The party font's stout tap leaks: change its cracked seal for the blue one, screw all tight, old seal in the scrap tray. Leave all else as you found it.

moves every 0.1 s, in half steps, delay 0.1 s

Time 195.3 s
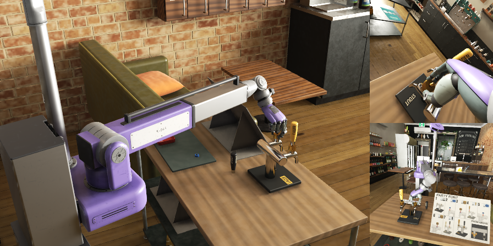C528 R590732661499600500579500438023t516528622i523566623m506565622r492530573l484531564e546681657

R498498496502390500500t500516495i499490498m500494498r500499496l500499496
R498496496502392498500t500517494i499489497m500492497r500499496
R498496496504390498500t500518494r500499496l500500498
R500496496504392500500i498488497r500499496l500501498
R500496496502392500500t500517494r500500496
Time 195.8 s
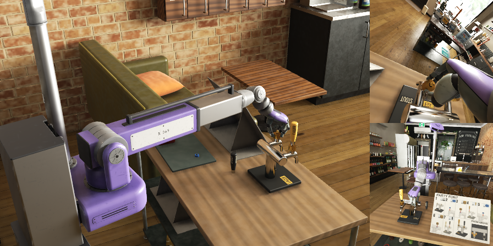C528 R590732661499600499597501523022t516529621i524566623m506565622r492528568l484530559e543681637

R500496496502390500500
R498494496504390500500
R498494496504390500500m500491496r500501497
R498494496504392502500
R500494496502402502500
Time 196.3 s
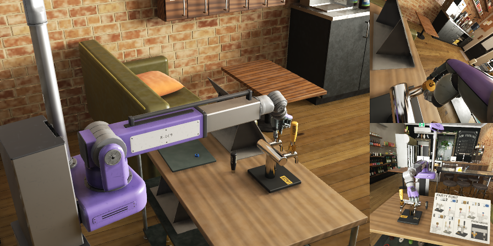C528 R590732661501600499526501597022t515529621i524566623m506566622r492529565l483531556e566681622

R500492496502420502500
R498492496502454502500
hold
hold
hold
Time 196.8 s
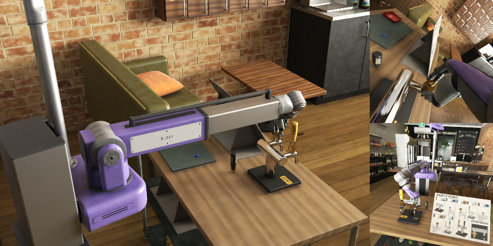C528 R590732661500600500479500598022t514529621i524566623m506566622r492529564l483531556e576681624

R498496498t501508498i499494499m500495499r500500499
R500498498500506500500t501500500i500499500m500499500r500500501l500500501
R500498498500530500500t500499500i500501500m500501500r499500500l500500499
R498498496500560500500r500500499l500500499
R498498496500586500500t500499500i500501500m500501500r500500499l501500500
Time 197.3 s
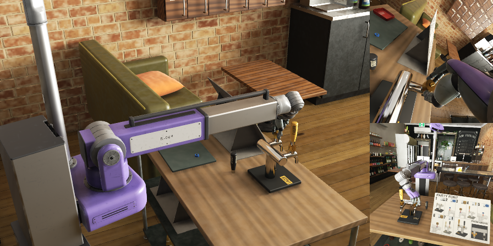C528 R590732661500600500493500600025t514528622i524568623m506568623r492529565l483531556e574681623

R500498498500602500500l500500501
R500498498500608498500t500496500i500503500m500503499
R498498498500608498500i499504500
R498496500500610498500m500502500
R498496500498610498500r500501506l500499505
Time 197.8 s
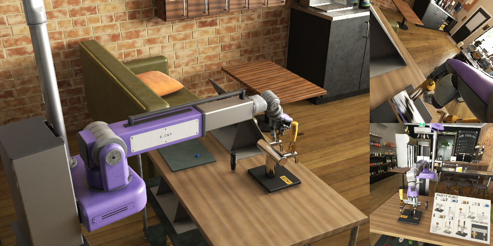C528 R590732661498600500582501558033t514524622i523572623m506572622r492529564l483531556e548681628

R498496500498610498500t501499500r500501507l500500509
R500498500498610496500m500501500r499500504l500499508
R500498500498608498500r499501503l500501507
R500496500498608498500r499501503l500501505
R500496500496608498500r500501503l500502505
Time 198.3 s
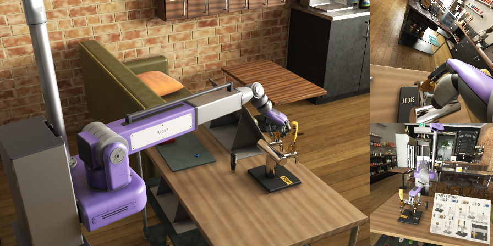C528 R590732661499600501593501463035t515523622i523573623m506573622r491530573l482531566e543681651

R500496500496608500500t500501501i501496500m500499501r500501505l500502504
R500498500498596500500t500504501i501493500m500496501
R500498498498580500500i500493500m500496500
R500498498498548502500t500506500m500494500
R500496498498516502500t501504498i500497499m500498499r500500499
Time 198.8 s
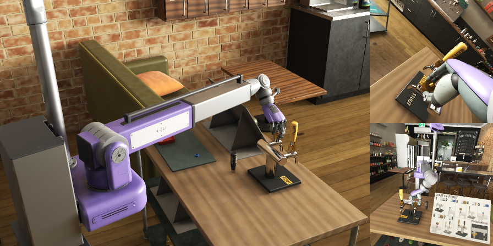C528 R590732661501600501542500409027t514526623i524566623m506568623r491531578l481533570e555681668

Rt502511496i499494498m500496498r500499497l501499499
R500498498500494500500t503519494i499490498m500493497r500499496l501499496
R500498498500470500500t503522492i498488497m500492497r500499496l502499496
R500496496500440500500r500499496l502500496
R500496496500416500500t503515496i499491498m500496499r500499496l502500496
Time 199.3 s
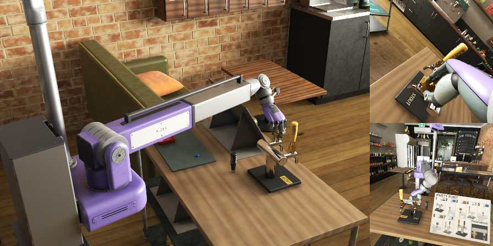C528 R590732661500600500560500420022t514528622i524565623m506565622r492530574l483531566e551681664

R500496496500400500500i499490498m500495499r500499496l501499496
R500496498502392500500t503518494i498489497m500494498r500499496l501499496
R500496498502392500500t502520493i498488497m500493497r500499496l500499496
R498496498502390498500t502521493i498487497r500499496
R498496496502390498500r500499496l500500498
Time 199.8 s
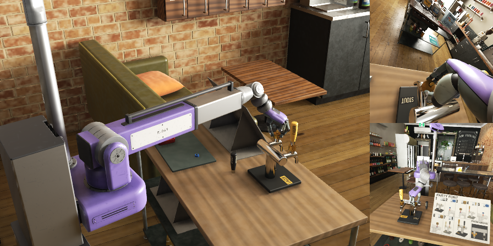C528 R590732661499600499600501492022t515528622i524565623m506565622r492529569l483530559e543681647

R498496496504390500500m499492497r500500496l500501498
R500494498504390500500
R500494498504392500500
R498494498502390500500t502518493i498485496r500500497
R498494498502390502500
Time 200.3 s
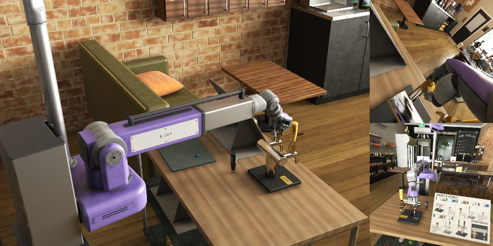C528 R590732661501600498552501585022t514529622i524566623m505565622r492528565l483531557e556681624

R498494498502392502500
R500494498502404502500
R500494496502420504500t505519494
R498494496502452504500
R498496498
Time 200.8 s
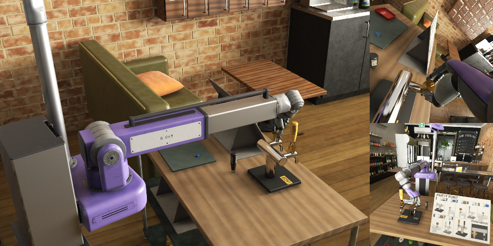C528 R590731661501600500480500598022t513529622i525565623m505565622r492528564l483531556e576680624

Rt505516495i497488497m501494498
Rt505518494i497487497m501493497
Rt505519493i498486497m500492497
R498494496t504517494i498488497m500493497
R498490496t504515496i498489498m500494498
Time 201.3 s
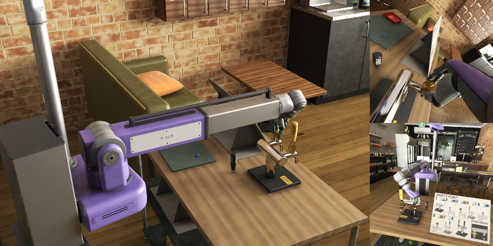C528 R590731661500600500478500598022t514529622i524566623m506565622r492528564l483531556e577680624

R498482498t504513496i498490498
R498472498t504512496i498489497m500495498
R498466498i499490498
R498464496t503511497i498489498
R492466494500502500500t501508498i499492498m500499500
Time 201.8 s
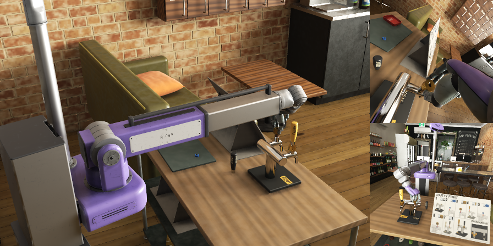C528 R590724661500600500478500598023t516528622i524566623m506565622r492528564l483531556e577675624

R480468486500508500500t500508498
R460482474500516500500t500511497
R436502458500522500500t501512497m500497499
R420520449500526500500i498492498
R416530445500528500500t503512497
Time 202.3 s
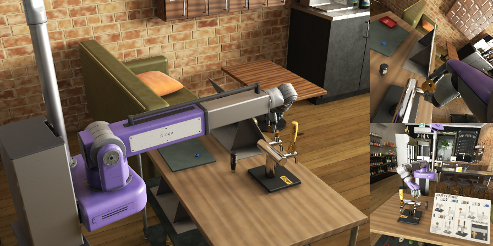C528 R578723653500600500493500600023t514527622i524565623m506565622r492528564l483531556e560673615

R418538445500530500500
R420542449500530500500i499491498
R426552453500528500500
R434566457500528500500
R444576462500530500500
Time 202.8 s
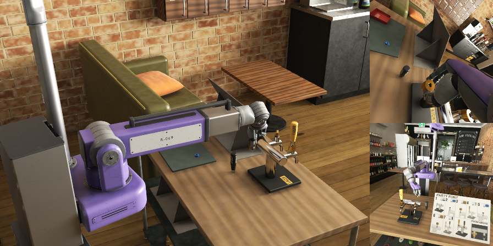C528 R558736640500600500521500598023t515527622i524566623m506565622r492528564l483531556e532685602

R454584470498530502500t501511497
R466592478498528500500
R478598486500528500500
R486594490500528500500
R494588494500526500500
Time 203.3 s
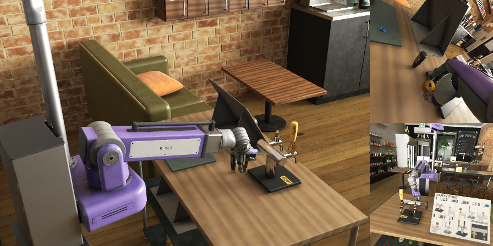C528 R550759635499600500544500590023t514527622i524566623m506565622r492528564l483531556e520701598

R496570498500518498500
R498546500498510498500
R500526498
R500516498500500500500
R500510498t501507498i499493499m501499500r500501499
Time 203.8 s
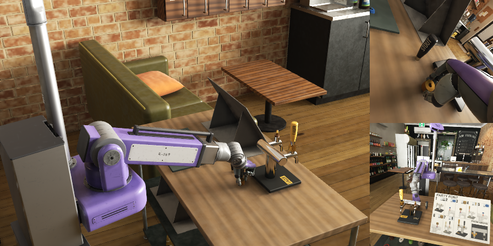C528 R549774635500600500554500584023t514527622i524566623m506565622r492528564l483531556e516715599

Rl501500501
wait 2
Rt501506498i499495499
Rt500502500i500499500m500499500r500500499
R500500498500498500500t500499500i500501500m500501500r500500499l499500500
Rr500500499l499500500
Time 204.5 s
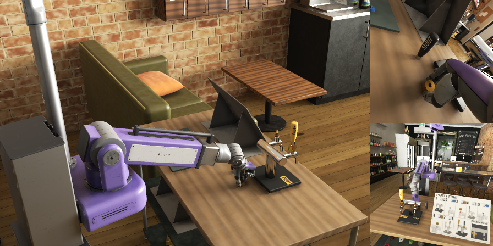C528 R549774635500600500553500585025t514526622i525566623m507566622r493529564l483531557e517715599

Ri500501500m500501500r499500500l501500500
Rt500499500i500501500m500502500r500500501l501500500
Rt500497500i500503500m500503500r500500501
Rt500494500i499507500m500506500r500500503l500500502
Rt501496500r499501505l500500508
Rt501499500r499501505l500499508
R498496500t501503500i500499500m500499501l500500505
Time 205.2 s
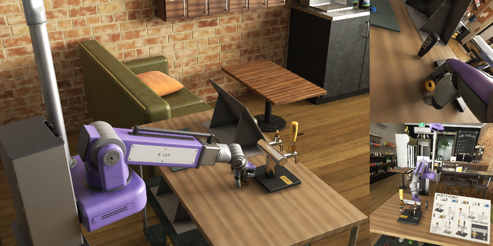C528 R550774635500600500553500585037t514520622i524573624m507572622r492529569l483531561e517715599

R500478500500502500500r500501503l500500503
R500454500500504500500i500498499m500499500r500501503
R504428500500512500500r500501503l500501502
R510408504500522500500t500501500r500501503l500501502
R518400510500526500500r500501503l500501502
